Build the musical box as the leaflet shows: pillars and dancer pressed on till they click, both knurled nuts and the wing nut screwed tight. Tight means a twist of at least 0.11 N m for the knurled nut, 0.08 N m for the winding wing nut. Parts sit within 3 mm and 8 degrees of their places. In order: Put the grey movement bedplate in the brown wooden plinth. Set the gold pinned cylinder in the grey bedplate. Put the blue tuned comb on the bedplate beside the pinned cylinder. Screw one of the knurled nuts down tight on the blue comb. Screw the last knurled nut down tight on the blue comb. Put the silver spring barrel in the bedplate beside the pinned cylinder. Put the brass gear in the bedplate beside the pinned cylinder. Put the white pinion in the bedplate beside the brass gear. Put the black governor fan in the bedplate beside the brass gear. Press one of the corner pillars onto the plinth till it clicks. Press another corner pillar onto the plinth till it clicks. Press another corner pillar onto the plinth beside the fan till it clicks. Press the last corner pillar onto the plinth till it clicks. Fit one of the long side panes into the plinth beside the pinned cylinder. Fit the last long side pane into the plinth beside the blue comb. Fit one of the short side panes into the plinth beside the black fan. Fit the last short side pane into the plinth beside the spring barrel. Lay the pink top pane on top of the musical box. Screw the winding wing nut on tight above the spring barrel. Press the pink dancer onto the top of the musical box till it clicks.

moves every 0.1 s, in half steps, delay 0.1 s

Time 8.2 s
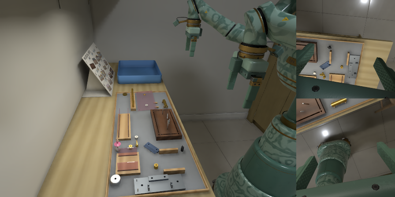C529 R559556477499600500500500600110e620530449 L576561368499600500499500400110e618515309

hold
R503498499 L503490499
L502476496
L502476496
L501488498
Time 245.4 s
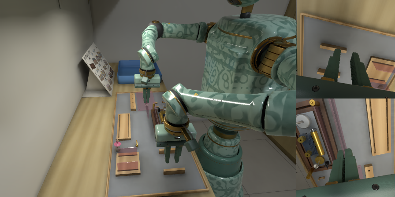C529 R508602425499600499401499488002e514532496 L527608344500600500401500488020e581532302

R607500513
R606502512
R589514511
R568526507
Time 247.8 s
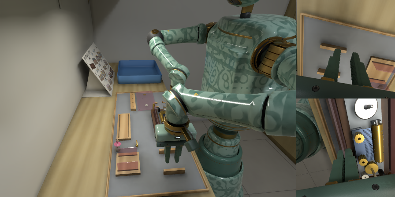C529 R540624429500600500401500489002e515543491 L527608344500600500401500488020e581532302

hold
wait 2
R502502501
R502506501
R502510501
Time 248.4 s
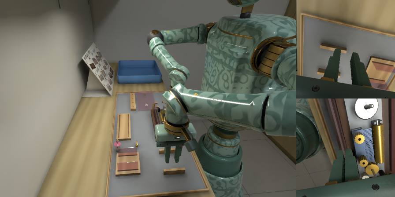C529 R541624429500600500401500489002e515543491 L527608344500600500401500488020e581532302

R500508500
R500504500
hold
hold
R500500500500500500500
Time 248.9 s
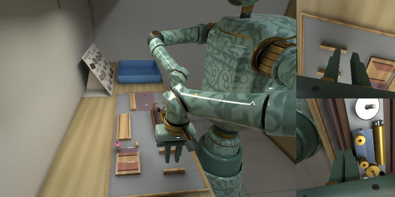C529 R541625429500600501401500489002e515544491 L527608344500600500401500488020e581532302

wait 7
R500500500500500500511
hold
hold
R502498501
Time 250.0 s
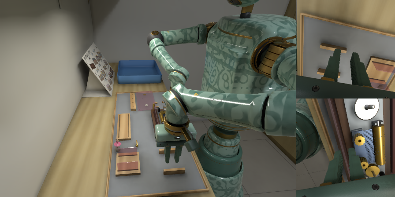C529 R540625429500600501401500489013e515544491 L527608344500600500401500488020e581532302

hold
hold
R500496500
R500482500
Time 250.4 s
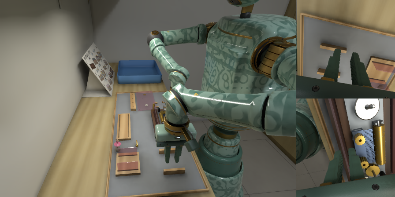C529 R541625429500600501401500489013e515544491 L527608344500600500401500488020e581532302

R500462504
R495440515
R488428532
R474446561
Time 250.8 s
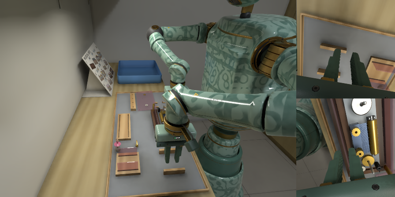C529 R540616431500600500401500489013e514538493 L527608344500600500401500488020e581532302

R463476589500500500500 L499500502500498500500
R458492602 L486502511500488500500
R457496604 L471506523500476500500
R457496604 L451512536500454500500
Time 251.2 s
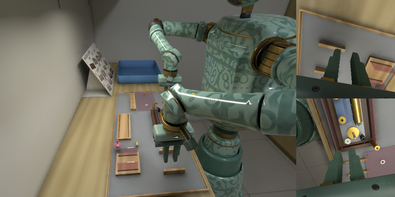C529 R532610450500600499401500489013e516531513 L524608346500600500402500482020e580532302

R455496603 L437516545500434500500
R455496603 L433516549500424500500
R457498604 L436514548499420502500
R459496605 L437514547499416502500
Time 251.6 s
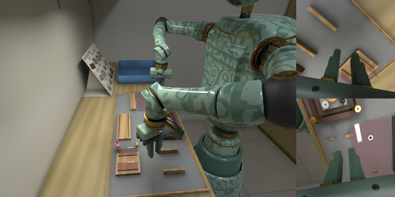C529 R522609472500600499401500489013e527531537 L511612355501600500422501438020e565531310

R458496602 L437514547499416502500e433494558
R457496599 L434516548499418502500e435496564
R458496598 L434516548499420502500e441500564
R463496587 L441520542500430500500
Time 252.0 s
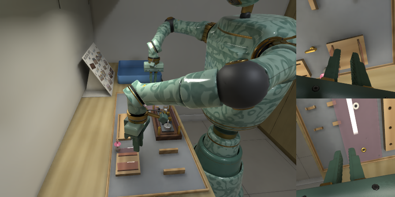C529 R513608493500600499401500489013e541532555 L497615365500600500472500404020e550530323

R471496572 L451522536499444502500
R479498552 L469524522501462503500
R488498534 L484524510501476503500
R494498517 L495516502
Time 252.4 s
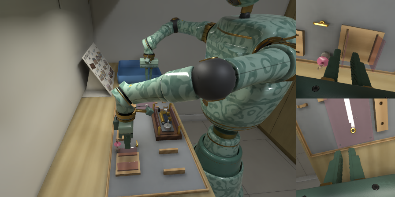C529 R507608507500600499401500489013e550533561 L488620372500600500509500400020e541533334

hold
hold
L503498499500500500500
L503500499
L502514501
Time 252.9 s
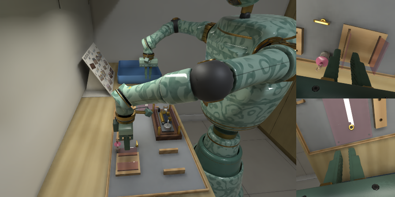C529 R507608508500600499401500489013e551533562 L487621372500600500512500401020e540534335

L502526501500498500500
L502526501
L502520501
hold
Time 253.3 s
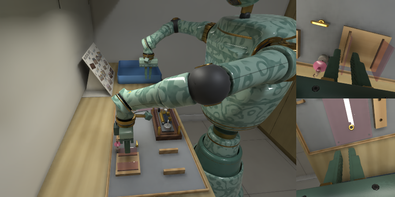C529 R507608508500600500401500489013e551533562 L487626372500600500513500401020e540537336

L501502498
hold
L501500498500500500480
hold
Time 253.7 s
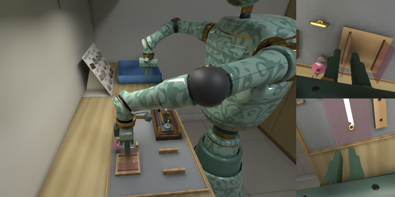C529 R507608508500600499401500489013e551533562 L488627372500600500513500401020e540538336

hold
hold
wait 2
L502488501
L500478500
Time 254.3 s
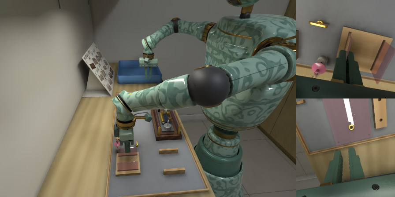C529 R507608508500600499401500489013e551533562 L488627372500600500513500401002e540538336

L500468500
L502462501
L500448500
L501438503
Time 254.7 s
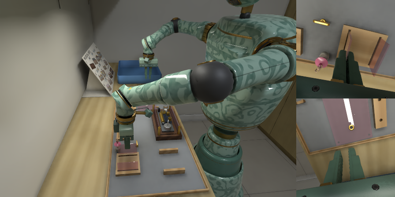C529 R507608508500600499401500489013e551533562 L488621372500600500513500401002e541534334

L505422512e506450496
L513416524e505442503
L527440554
R502500501 L539472580
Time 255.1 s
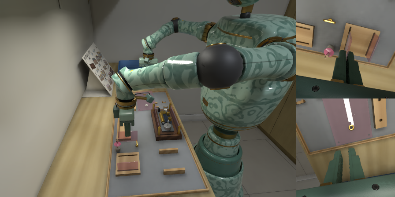C529 R506608508500600500401500489013e551533562 L489605374499600500513500401002e542524333

L544492591
L547498595
L548500593
L547498595
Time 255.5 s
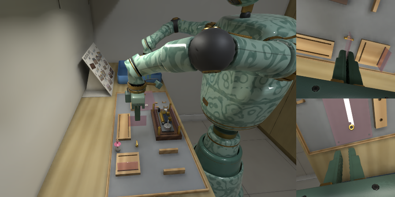C529 R507608509500600500401500489013e551533562 L498602393500600500513500401002e539519341

L547498595500502500500
L547498595
L547498595
L547498595
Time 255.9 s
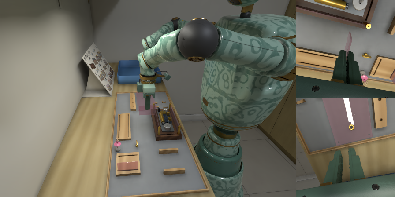C529 R507608509500600500401500489013e551533562 L508602414500600500512500401002e534516354

L546500592
L546500592
L546498592
L544500587
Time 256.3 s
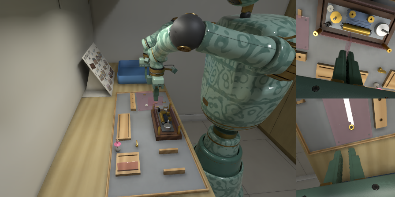C529 R507608508500600500401500489013e551533562 L517602434500600499512499401002e532515372

L537512574
L529524555
L516528530
L505526512
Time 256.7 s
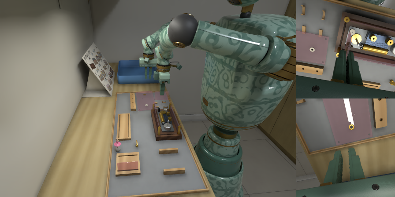C529 R507608509500600500401500489013e551533562 L525605450500600499512499401002e532517387

L504516502
hold
hold
hold
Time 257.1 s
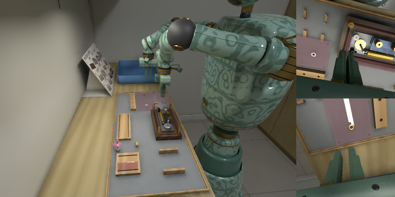C529 R507608509500600499401500489013e551533562 L526609452500600500512500401002e532520389

L501512498
L503528499500502500500
L504540500
L502546501
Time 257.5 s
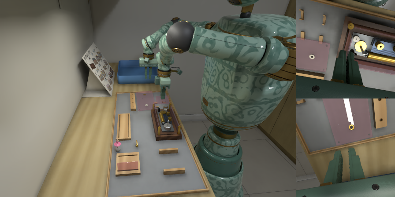C529 R507608509500600499401500489013e551533562 L526613452500600500511500401002e531522389

L501544498e495546497
L501536498501502503500e495546497
L500526500e497532496
L502516501500500500500e499522497
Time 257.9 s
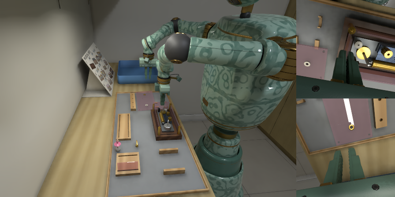C529 R507608508500600500401500489013e551533562 L526622451500600500510500401002e530530389

L502508501
hold
hold
hold
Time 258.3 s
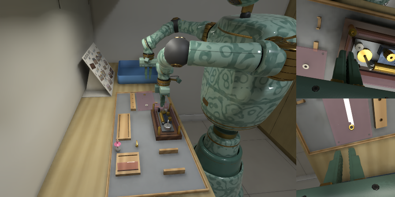C529 R507608508500600499401500489013e551533562 L526624452500600500511500401002e530533389

hold
L500502500
L500506500
L502508501
L502508501
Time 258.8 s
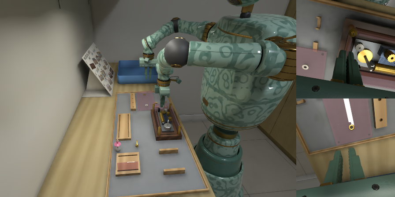C529 R507608509500600499401500489013e551533562 L526624452500600500510500401002e530534389

hold
hold
L500500500
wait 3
L500500500500500500511
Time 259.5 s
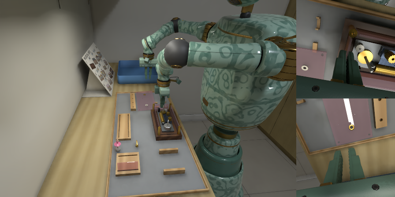C529 R507608508500600499401500489013e551533562 L526625452500600500511500401002e530534389

hold
hold
hold
hold
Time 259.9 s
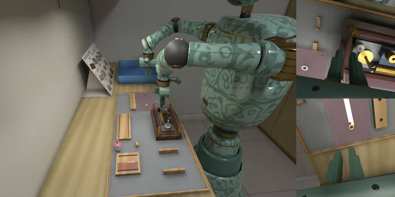C529 R507608509500600499401500489013e551533562 L526625452500600500511500401013e530535389

hold
hold
L503480499
L502458496
L495438484
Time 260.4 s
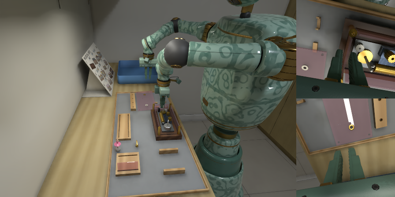C529 R507608509500600499401500489013e551533562 L526623452500600500511500401013e530533389

L485430463
L473452433500500500500
L466480407500500500506
L462496396
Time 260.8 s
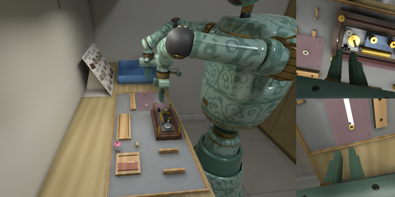C529 R507608509500600499401500489013e551533562 L523611444500600500511500401013e530524380

L460500395
L460502395
L460500395
L462500396
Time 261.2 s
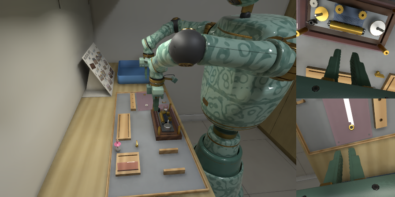C529 R507608509500600499401500489013e551533562 L515611421500600500511500401019e532523359

L462500396500498500500
L460500395
L460500395
L460500395
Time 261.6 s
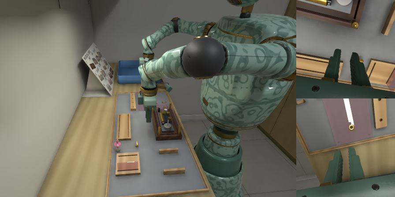C529 R507608508500600499401500489013e551533562 L506611399500600501511501401019e538525341

L461500398
L460500395
L461500398
L461502398
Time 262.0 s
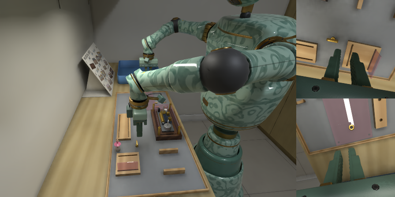C529 R507608508500600499401500489013e551533562 L498611376500600501511501401019e545527329

L465508404
L473528428
L484546456
L494548481
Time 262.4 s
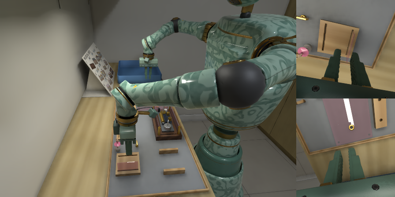C529 R507608508500600499401500489013e551533562 L490614357500600501511501401019e549532324

L499536497
L501518503
hold
hold
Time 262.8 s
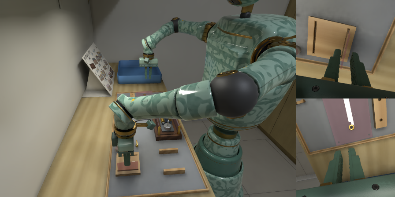C529 R507608508500600499401500489013e551533562 L489621354500600500511500401019e548537324

L502510501500498500500
L501520503500496500500
L501520503
L501514503
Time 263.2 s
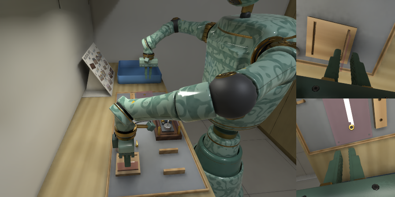C529 R507608508500600499401500489013e551533562 L490624354500600500513500401019e548538325

L502508501
hold
hold
L500498500500500500481
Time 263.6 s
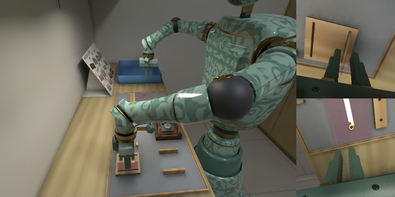C529 R507608508500600499401500489013e551533562 L490626355500600500513500401019e548539325

hold
hold
hold
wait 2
L502490501e500488500
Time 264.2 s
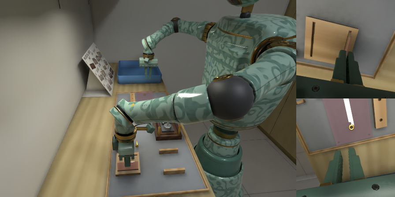C529 R507608508500600499401500489013e551533562 L489626355500600500513500401002e548539325

L502480501
L500470500
L500460500
L500450500
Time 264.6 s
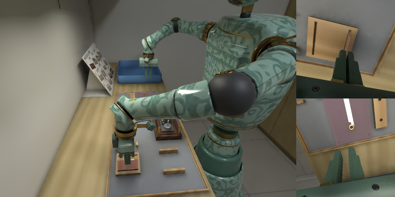C529 R507608508500600499401500489013e551533562 L489622355499600500513500401002e548536325

L502438501
L508424506
L517416520
L539440544
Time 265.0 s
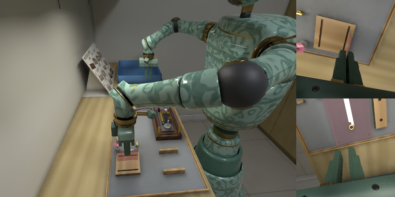C529 R507608508500600499401500489013e551533562 L490609355499600500513500401002e550529323

L557472564e507464499
L566492573
L569498577500502500500
L571500578
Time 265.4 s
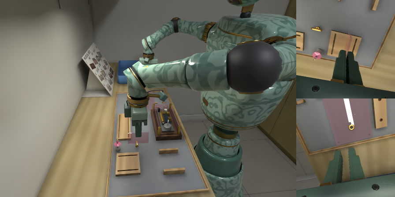C529 R507608509500600499401500489013e551533562 L501601367499600500513500401002e552521322

L573500579
L571500578
L570500579
L567500576
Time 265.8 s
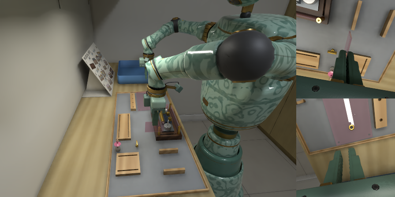C529 R507608508500600500401500489013e551533562 L516601384499600500512500401002e549518326

L565502572
L553512560
L540524545
L523530525
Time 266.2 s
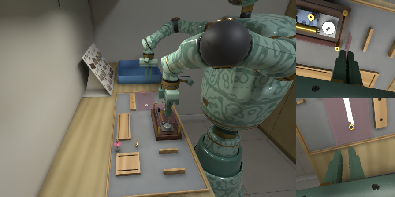C529 R507608509500600500401500489013e551533562 L529602399499600500512500401002e542515336

L511528510
L504516502
hold
L502500501500502500500
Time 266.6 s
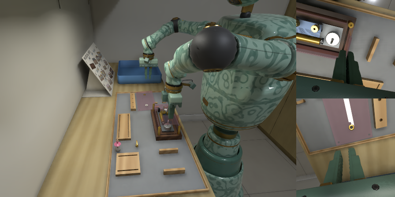C529 R507608508500600500401500489013e551533562 L532607403500600500512500401002e540519339

hold
hold
L498512499
L498526499
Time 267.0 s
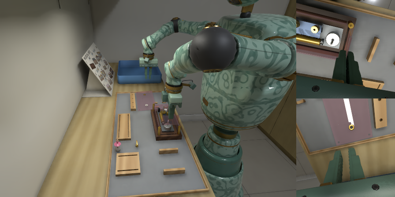C529 R507608509500600499401500489013e551533562 L532608403500600500511500401002e540519340

L501538498
L503544499
L502544501
L500536500
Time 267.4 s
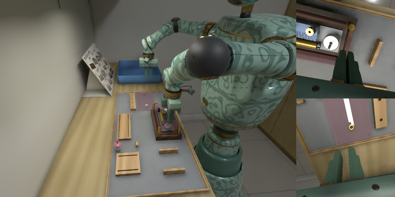C529 R507608509500600499401500489013e551533562 L532615403500600500511500401002e538525341

L500526500
L503516499
L503508499
hold
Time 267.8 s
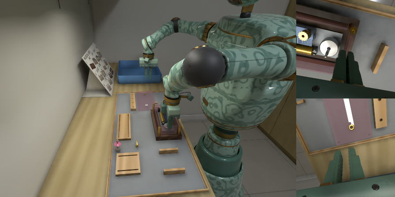C529 R507608508500600499401500489013e551533562 L532621402500600500511500401002e537529341

hold
hold
L500500500
L500504500
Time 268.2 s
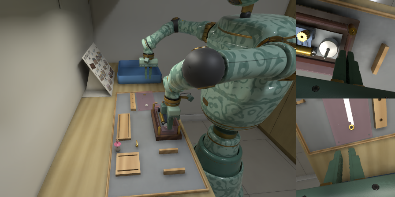C529 R507608508500600499401500489013e551533562 L532622402500600500511500401002e537530341

L501508503
L501510503
L500508500
L500504500
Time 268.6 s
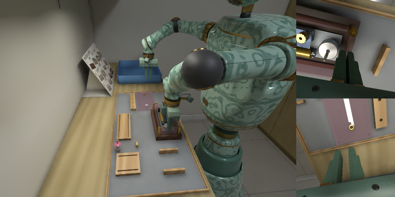C529 R507608508500600500401500489013e551533562 L532623403500600500511500401002e537531342

hold
hold
L500500500500500500500
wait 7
L500500500500500500511
hold
